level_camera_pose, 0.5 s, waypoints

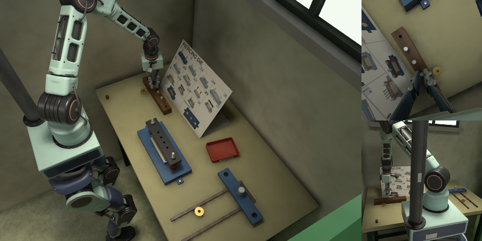R -118 1021 993, 0 100 0, -97 0 -23, 12. Base. Camera 1099, 1 80 60, 100 -2 0
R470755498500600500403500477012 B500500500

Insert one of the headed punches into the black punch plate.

R470752498501600500403501477000
